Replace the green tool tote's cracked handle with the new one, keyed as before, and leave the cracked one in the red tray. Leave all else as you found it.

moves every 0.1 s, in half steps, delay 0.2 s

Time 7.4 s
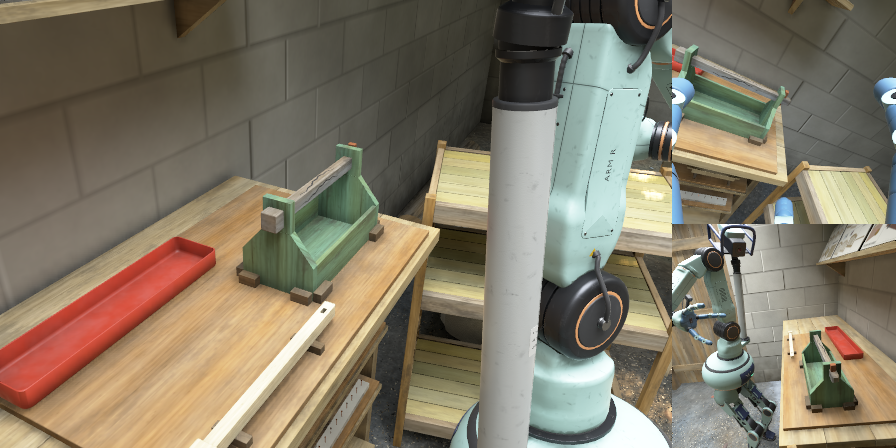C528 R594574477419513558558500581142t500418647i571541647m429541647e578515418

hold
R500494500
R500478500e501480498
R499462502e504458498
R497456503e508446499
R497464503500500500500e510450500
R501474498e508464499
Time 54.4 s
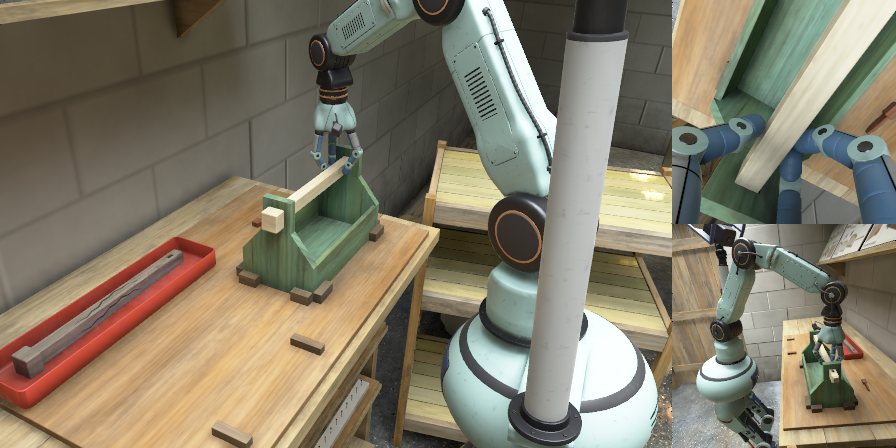C528 R504621539506600497411507544022t500474647i509512642m490512642e545520477

R481428498505490497500t500502500m493500502
R457450501513474490500i504500502m496500502
R433486502521460484500
R421512505527452480500
R422522503527452480500m499500500
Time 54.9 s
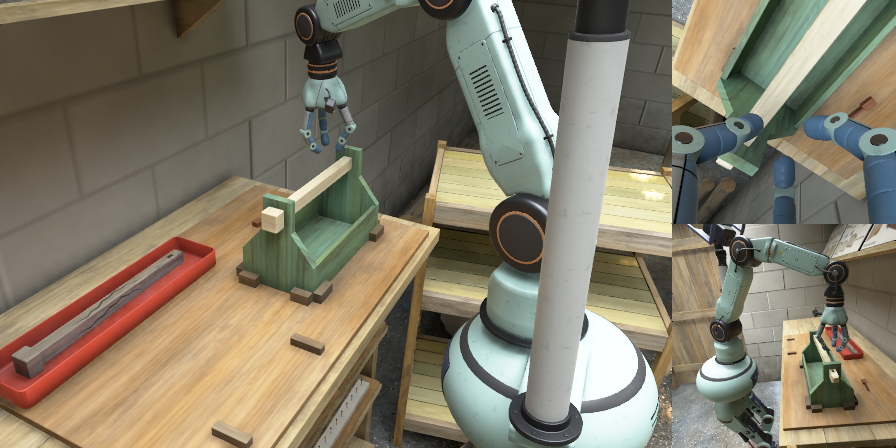C528 R497608538511599505406509532037t500473646i522514646m478513646e545518472

R428532500522452477500
R433538499517452473500
R438546500514454467500
R442550498514456465500
R444556495511458462500
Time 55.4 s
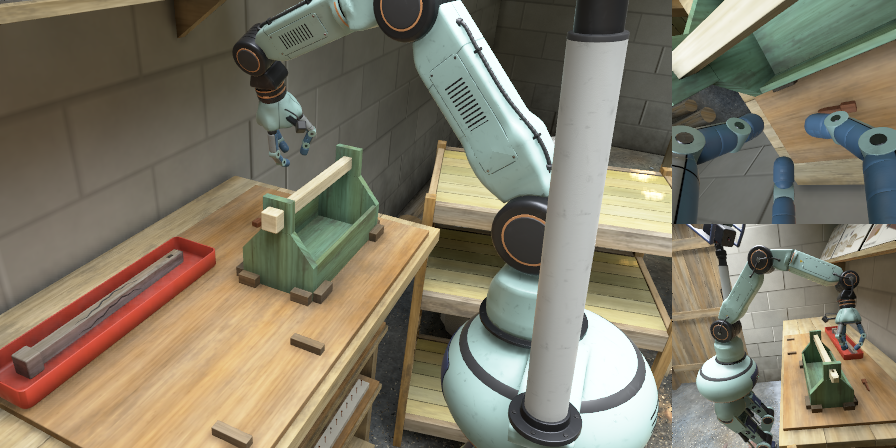C528 R478615539524592532404528491038t500473646i523514647m477513646e530526471

R450558495509460461500
R453560495509462458500
R454562496507462457500
R454566493507462457500
R457564493507462460500
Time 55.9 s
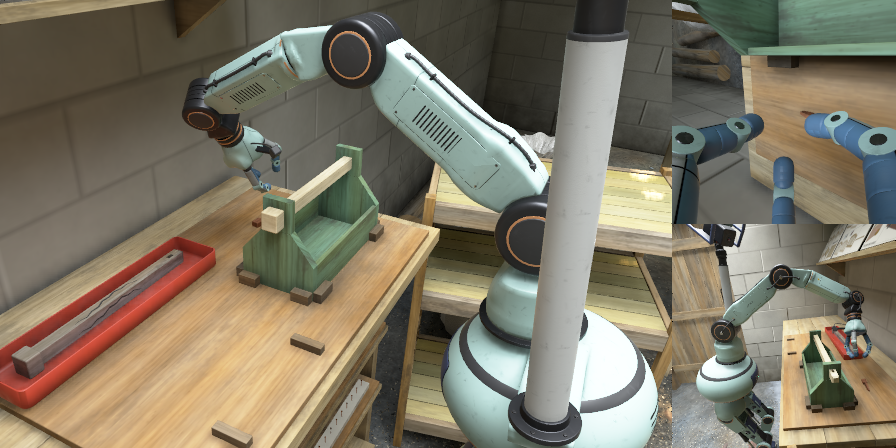C528 R464630539540576551431562462038t500473646i523514647m477513646e512543471

R461564494508466462500
R470562496505472468500
R481556498502484481500
R493542499502494494500
R499522502
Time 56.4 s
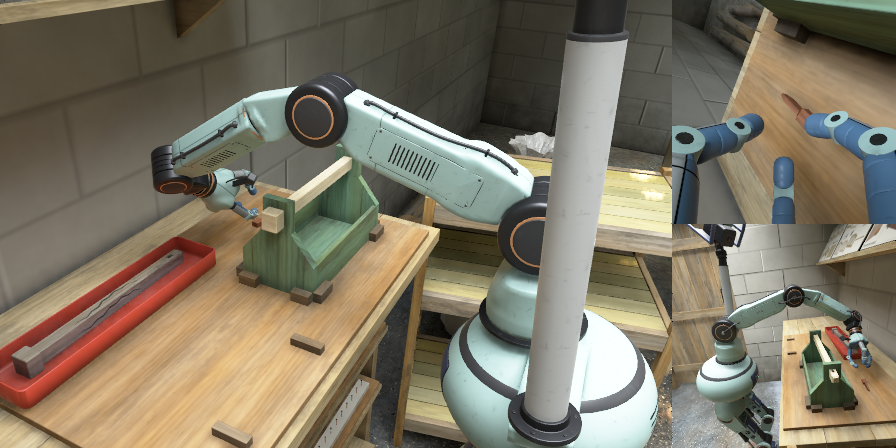C528 R454647538546558567469581450038t500473646i523514647m477513646e498566468

R500506500
hold
hold
R508510509i499499500m501500500
R515520520500502500500t500504499i494496498m506497498
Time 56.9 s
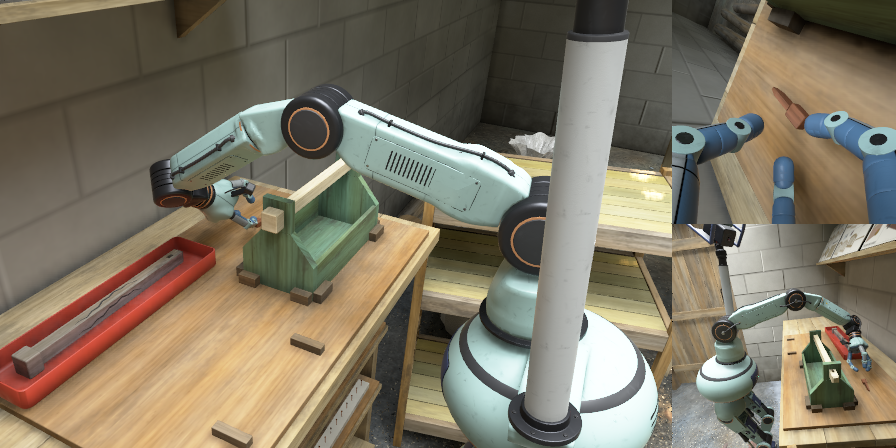C528 R454651538545557568471582451038t500473646i523514647m477513646e496571468

R516524521t500500501i499499500m501500500
R513522519500502500500t500505499i494496498m506496498
R512518517t500500501i502501501m499501501
R510516513
R508516512
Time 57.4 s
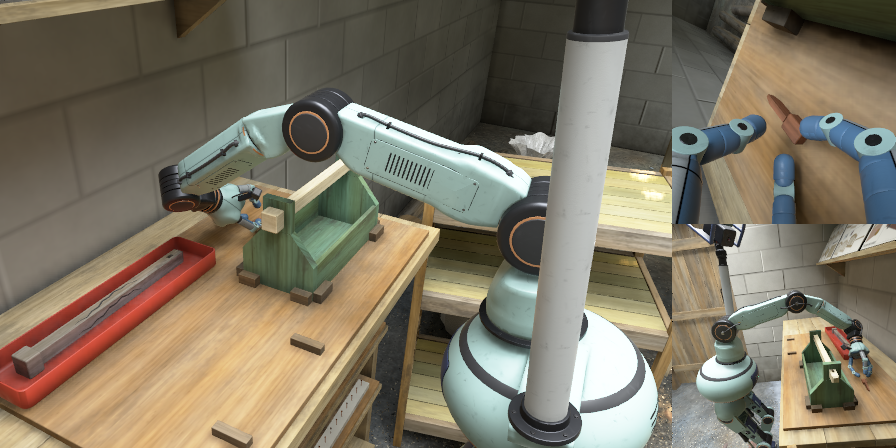C528 R457656543546557568470582451029t500477646i519511646m481511645e496573471

R507514511t500499500
Rm499500500
hold
R500500500
hold
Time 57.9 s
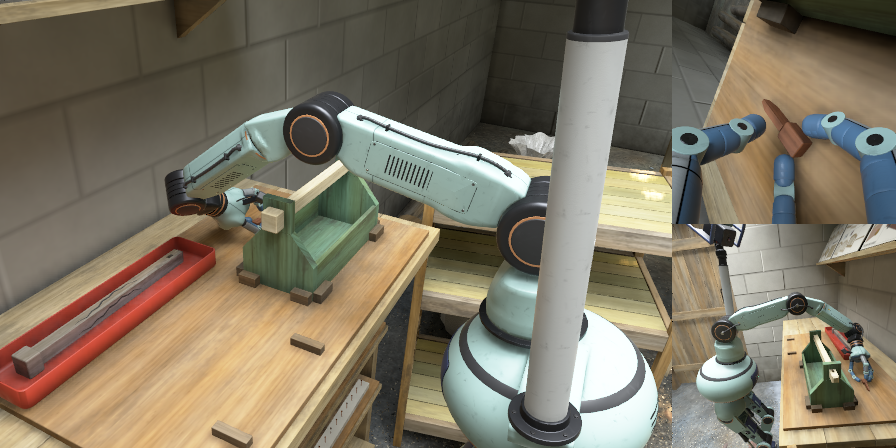C528 R459659545546557568470582451034t500475647i522513647m479512646e497575472

Rt500507500i494497500m505497500
R500502500t500512500i490494500m510494500
Rt500503499i497498499m502499499
R500502500t500506497i492495496m508496497
R500502500t500509495i487493492m513493493
Rt500513495i483491491m517491492
R500498500t500508496
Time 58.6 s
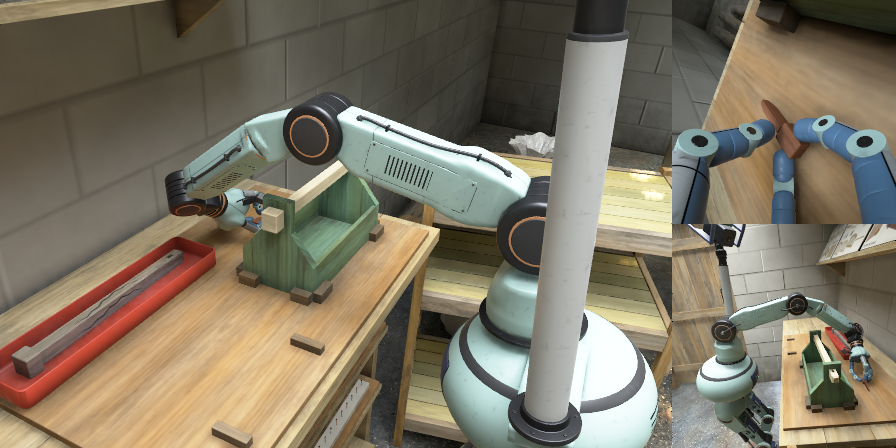C528 R459659545546557568470582451017t500485645i515508646m485508646e497576472

R500482500
R502462501499500502500t500502499
R511444506491498508500t500501500
R521436512484496516500
R531436515478496521500
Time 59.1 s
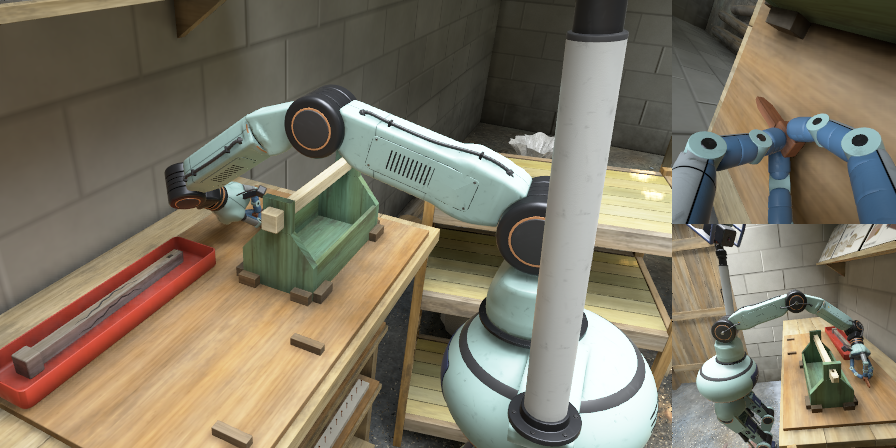C528 R459654545545559567469581450008t500493641i514503645m486504645e497573472

R534438518475494524500
R535440521475494524500m516497492
R535442521474494522500
R535442521472494524500
R535440521474494525500
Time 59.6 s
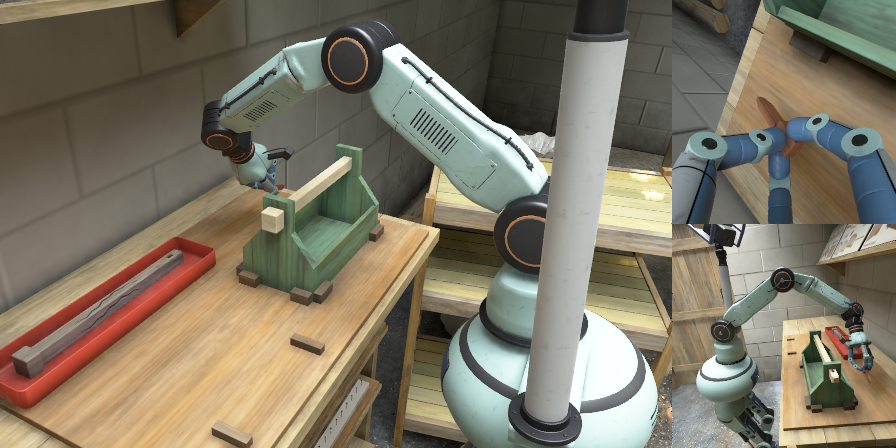C528 R467638550528578555458562434008t500493642i514503645m486504645e512546475

R536442519474496525500i484497492
R536444519472496524500
R535444521472494524500
R536444522472494524500
R539448522472494521500
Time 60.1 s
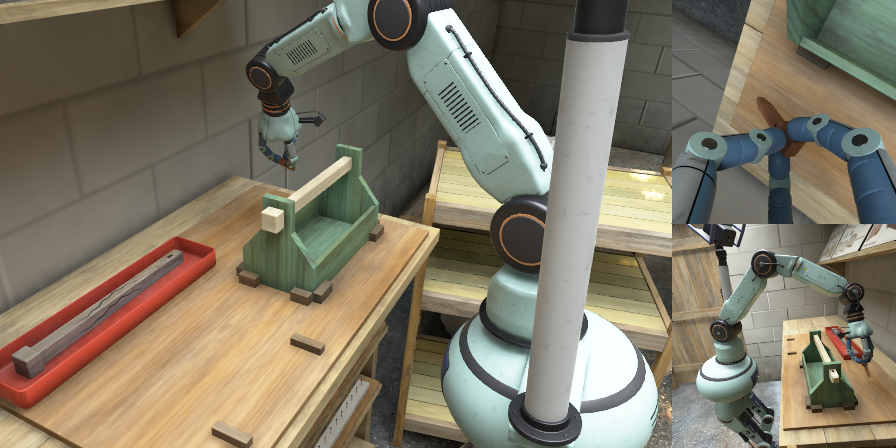C528 R476623554506594535450533420008t500493642i514503645m486504645e529530477

R540450520472494521500
R543452520471494520500
R546454523468494517500
R549462522466494513500i483498492
R553468520465494510500
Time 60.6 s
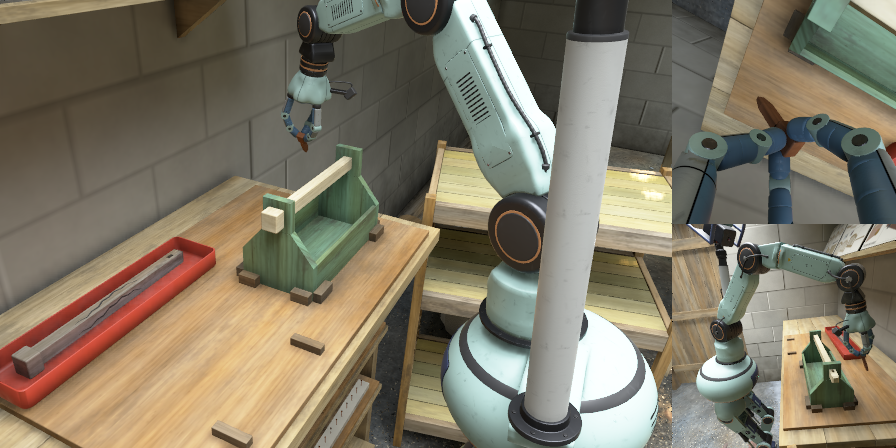C528 R486609559485598509452501413008t500493642i514503645m486504645e542525482

R554476516465494508500
R557482513464494506500
R557488506465494505500
R559494497465494505500
R557502487465494505500m517498492
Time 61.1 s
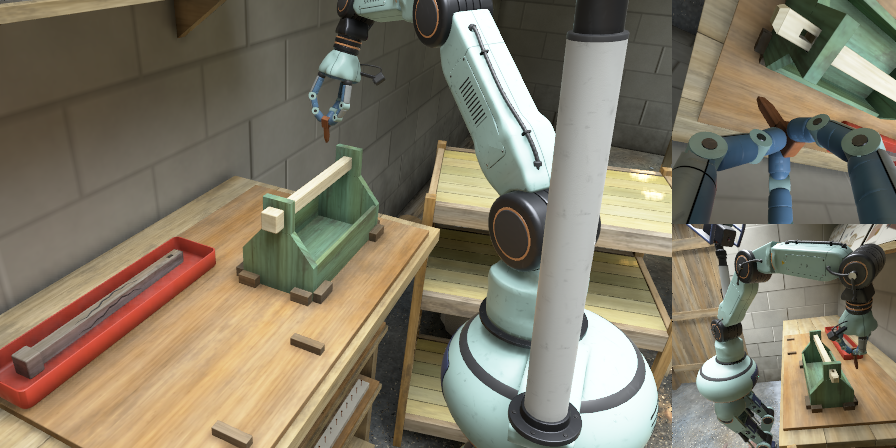C528 R501601563476594477458469415008t500493642i514504645m486504645e548532495

R552506484466496503500
R541506485472496503500
R527504489480496502500
R514506493
R505506497
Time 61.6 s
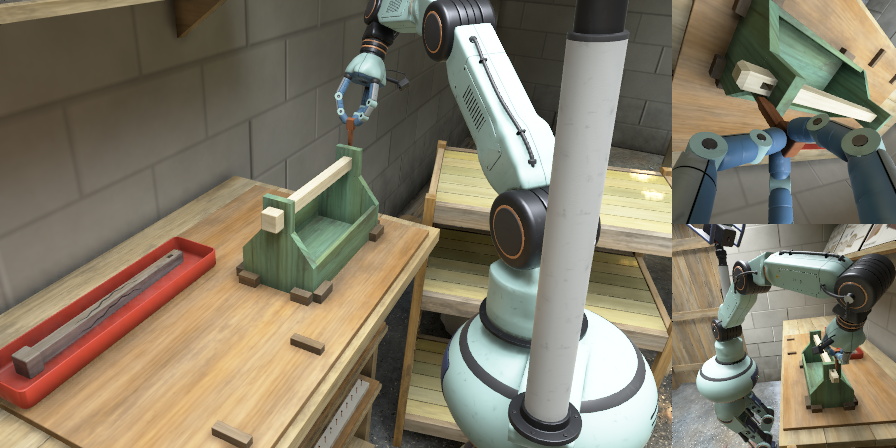C528 R514601559474583451463445425008t500493642i514504645m486504645e554540505

R501504498
hold
hold
R498502499499500502500
R498506496497502503500
R501510493498504506500
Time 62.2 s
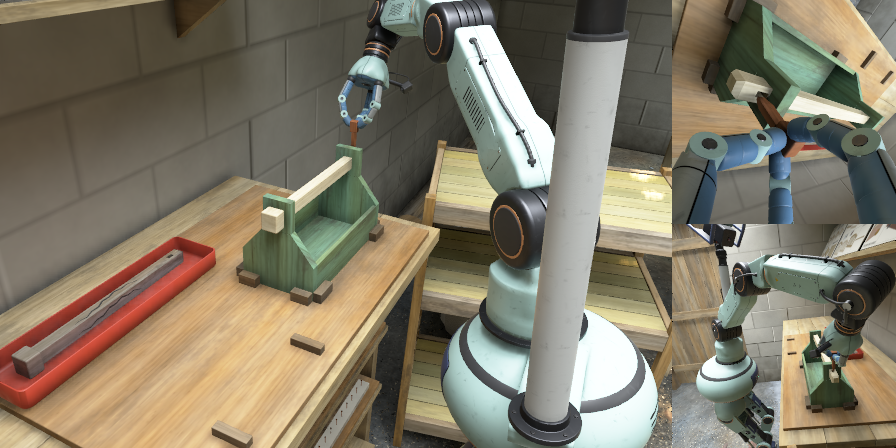C528 R515602558474582449464443426008t500493642i514504645m486504645e554541507

R501510496499504504500
R501510498
R500510500t500500501
R500512500m517498491
R500512500
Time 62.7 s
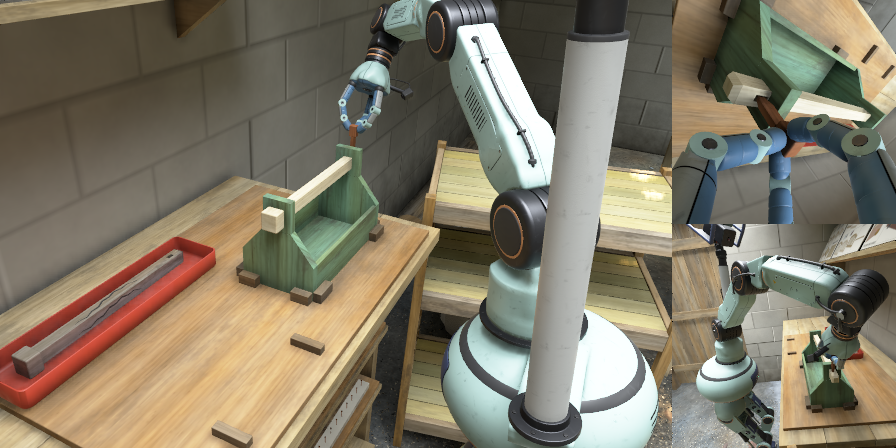C528 R515604557471581448464441428008t500493642i514504645m486504645e555540506

R500512500t500501499
R500510500i482498492
R500510500
R500512500m517498492
R500512500
